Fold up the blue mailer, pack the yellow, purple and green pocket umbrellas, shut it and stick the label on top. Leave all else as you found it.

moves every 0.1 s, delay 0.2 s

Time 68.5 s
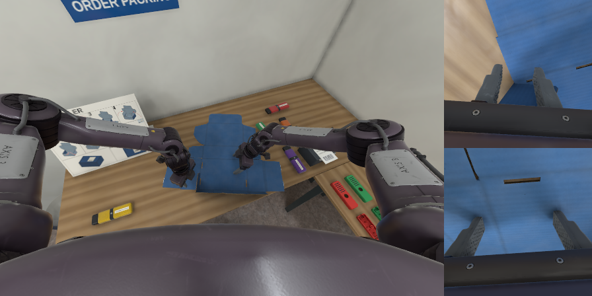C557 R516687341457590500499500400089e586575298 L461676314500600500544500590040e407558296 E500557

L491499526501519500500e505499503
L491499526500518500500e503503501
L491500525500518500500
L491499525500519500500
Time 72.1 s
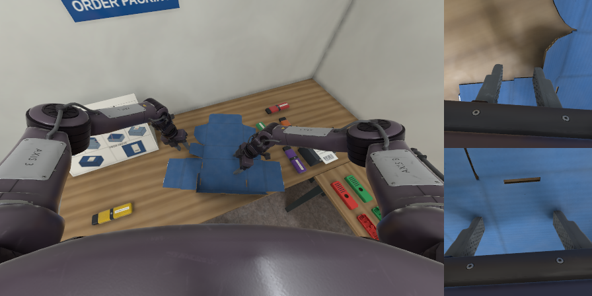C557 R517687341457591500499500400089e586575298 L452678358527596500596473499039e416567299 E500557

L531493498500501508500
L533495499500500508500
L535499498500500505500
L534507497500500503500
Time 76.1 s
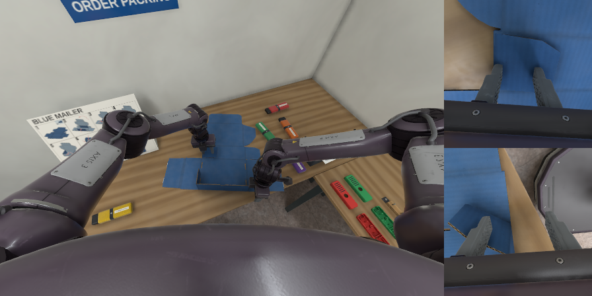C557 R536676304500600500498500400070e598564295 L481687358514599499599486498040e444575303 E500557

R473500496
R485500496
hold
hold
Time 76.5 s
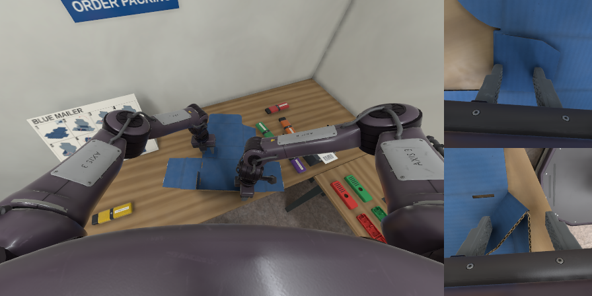C557 R523676303500600500498500400069e587566301 L482687358514599499599486498040e444575303 E500557

hold
hold
hold
R498500502500500500460
R495501504500500500460
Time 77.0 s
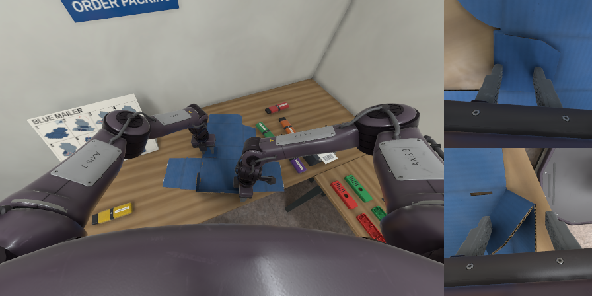C557 R523676303500600500498500400069e586567301 L481687358514599499599486498040e444575303 E500557

R494501504500500500460
R495501504
R495501504499500500460
R495501505500500500468
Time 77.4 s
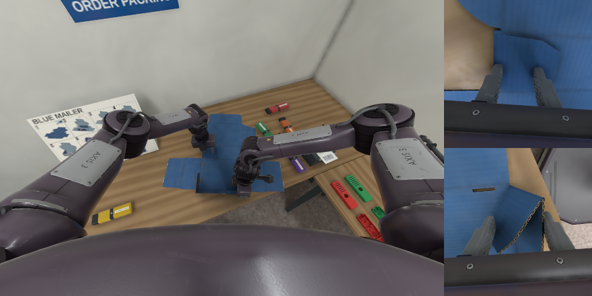C557 R521676304500600500498500400053e584567301 L482687358514599499599486498040e444575303 E500557

hold
hold
hold
hold
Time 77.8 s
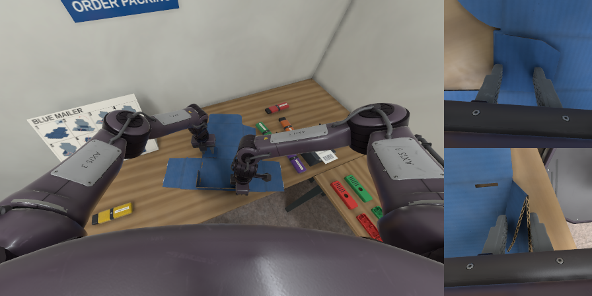C557 R520676306500600500498500400020e583568302 L482687358514599499599486498040e444575303 E500557

hold
hold
R500500499499500500526
hold
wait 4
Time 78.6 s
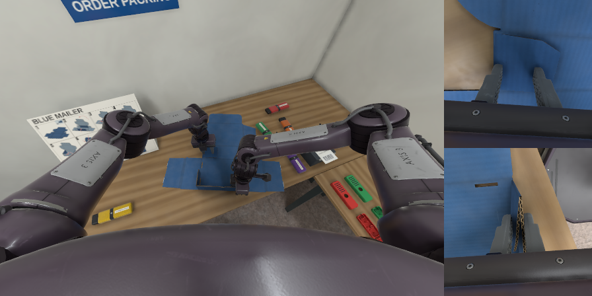C557 R520676306500600500498500400020e583568302 L482687358514599499599486498040e444575303 E500557

hold
hold
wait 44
R504500501500498500500
R513500501500496500500
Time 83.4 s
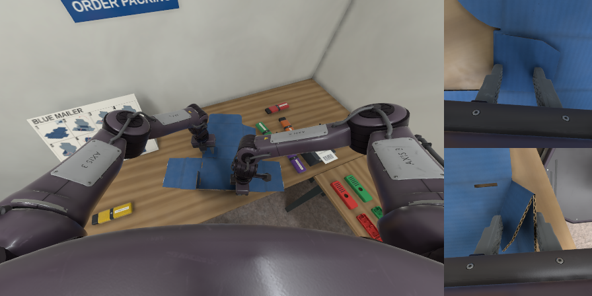C557 R520676306500600500498500400040e583568302 L482687358514599499599486498040e444575303 E500557

R522500502500493500500
R527500502500490500500
R530499504500487500500e519486494
R531499505500484500500
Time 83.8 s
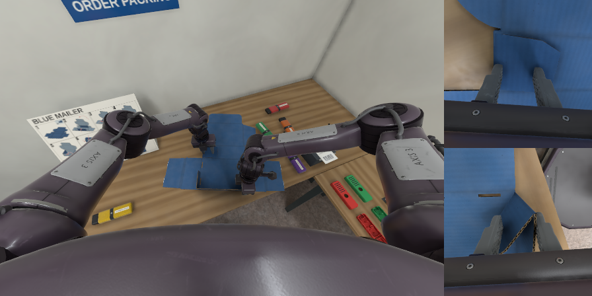C557 R526676306500600500506500400040e587566301 L482687358514599499599486498040e444575303 E500557

R530499510500482500500
R526499512500482500500
R520499517501482500500
R514499521500481500500e506500496
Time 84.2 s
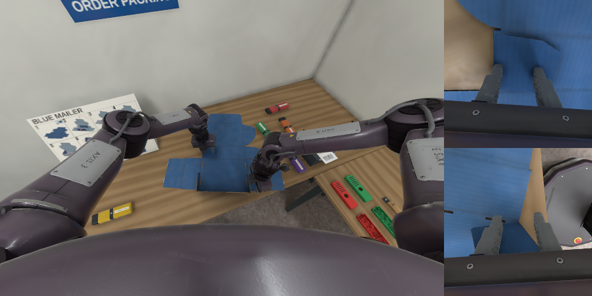C557 R540676310500600500530500405040e595560297 L481687358514599499599486498040e444575303 E500557

R511499525500481500500
R511500525500482500500
R510500525500481499500e498502501
R510499525500481499500
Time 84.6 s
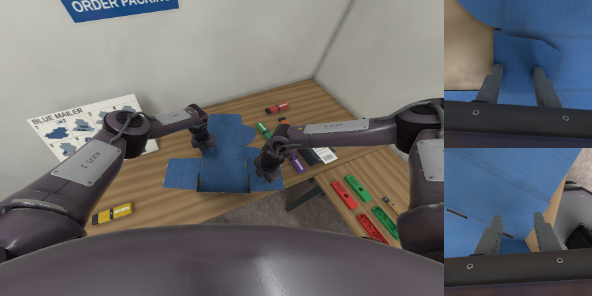C557 R546675319499600500556500417040e598559296 L481687358514599499599486498040e444575303 E500557

R510499524500482500500
R510499524501481500500
R510499525501481500500
R510499525500482500500e494504503
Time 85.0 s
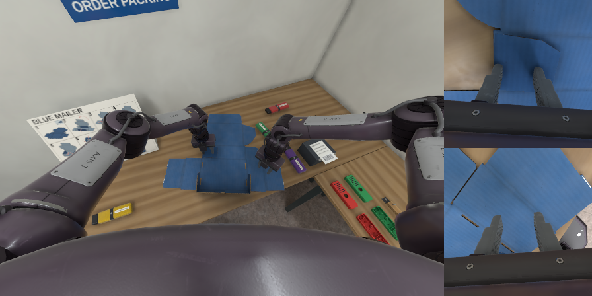C557 R551675330500600500577500436040e597558297 L481687358514599499599486498040e444575303 E500557

R510500524500482500500
R511500524500481500500
R511499525500481500500
R510500525501481500500
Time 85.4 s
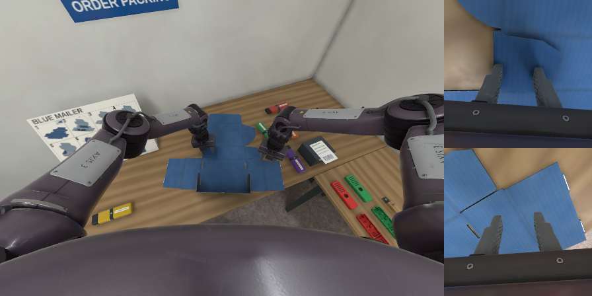C557 R555675341500600500592500461040e594559298 L481687358514599499599486498040e444575303 E500557

R508507523501483500500
R506517520500485500500e480519506
R504523514500488500500
R502524509500492500500
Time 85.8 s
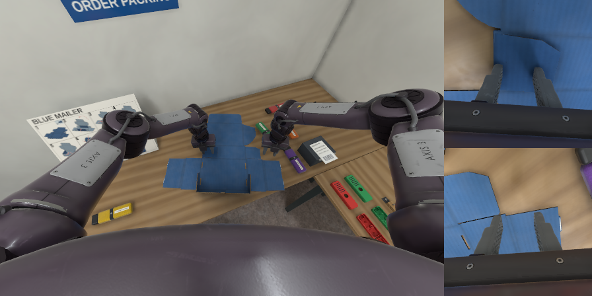C557 R560677352500600500599500487040e588559301 L481687358514599499599486498040e444575303 E500557

R500517506501495499500
R499507502
R500501500
hold
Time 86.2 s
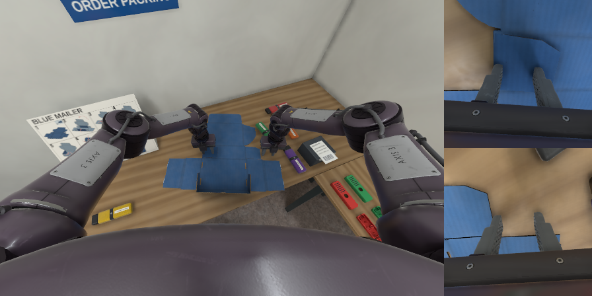C557 R560686356500600500600500498040e581567302 L481687358514599499599486498040e444575302 E500557

hold
R500501501
R501503503500499500500
R501506502
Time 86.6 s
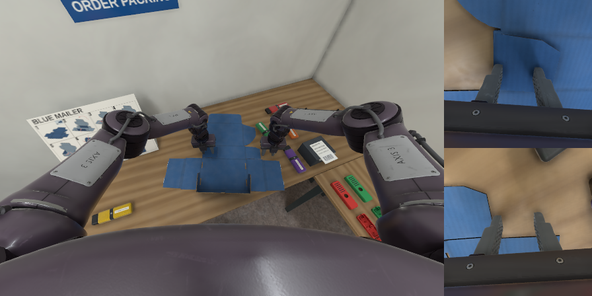C557 R560686356500600500600500498040e581567302 L481687358514599499599486498040e444575303 E500557

R499507500
R496505500
R493502500
R490502500
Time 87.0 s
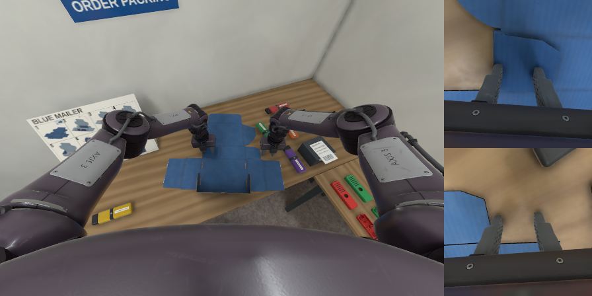C557 R561688357500600500600500499040e579569303 L481687358514599499599486498040e444575303 E500557

R488502499
R489502499
R493502499500500501500
R494497499500500503500
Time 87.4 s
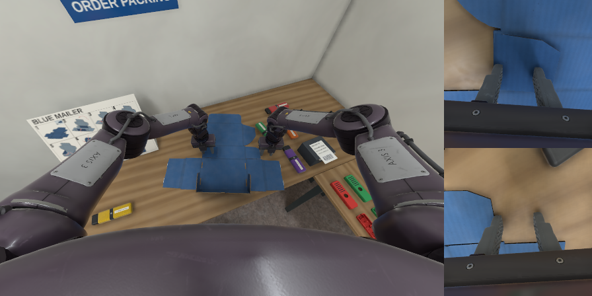C557 R559688357501600500600499499039e577570303 L481687358514599499599486498040e444575303 E500557

R494490499500500506500
R492485499500500511500
R489483500500500515500
R485482500500499517500
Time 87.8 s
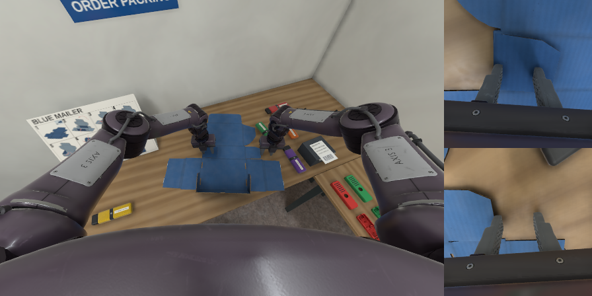C557 R558686357495600500600505498039e580568302 L481687358514599499599486498040e444575302 E500557

R482481500500499517500
R479482500
R477485500
R474488500500500498500
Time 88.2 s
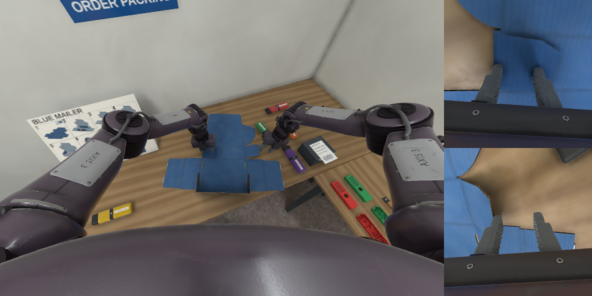C557 R554678357474597500597526499039e589565299 L481687358514599499599486498040e443575303 E500557

R475491500500500494500
R471494500500500493500
R466497501500500493500
R465504501500500495500
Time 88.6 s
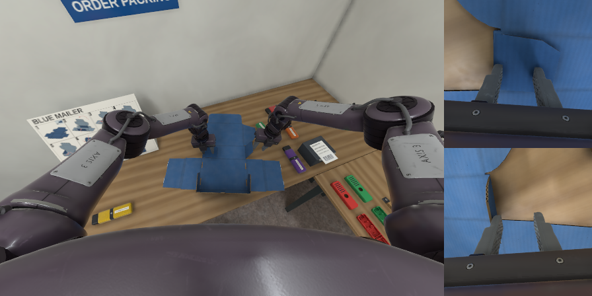C557 R544674357478598500598522499040e587562301 L481687358514599499599486498040e444575303 E500557

R468510500500500497500
R474516499
R479519500
R486519500
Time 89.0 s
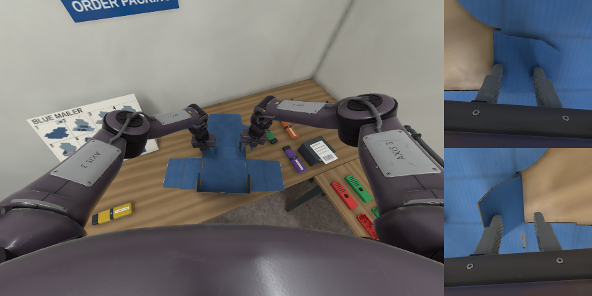C557 R530676357485599500599515499040e576564305 L482687358514599499599486498040e444575302 E500557

R491518499
R495515499
R497512499
R499507500
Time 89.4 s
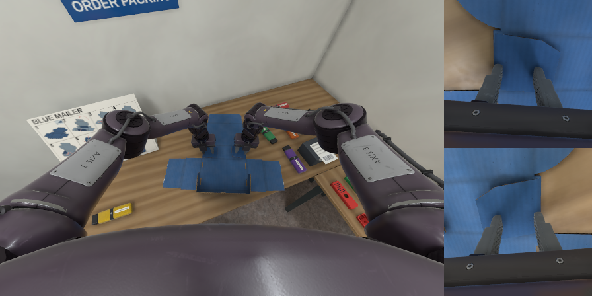C557 R524685357485599500599515499040e567571305 L482687358514599499599486498040e444575302 E500557

hold
hold
L498496498500500500540
R500502500500500500500 L494486499500500502540
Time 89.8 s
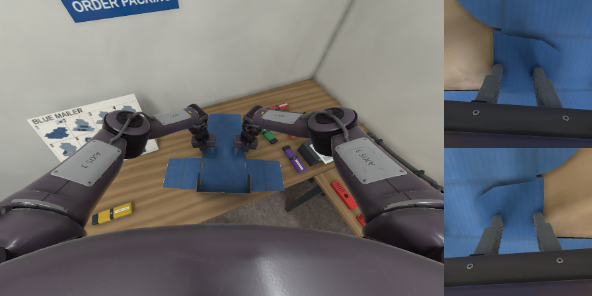C557 R524686358485599500599515499040e564573305 L482687358514599499599486498040e444575303 E500557

L485476500501499504540
L474471498501499505540
L465471496501500505540
R501500499 L460476493502500506540e466477498
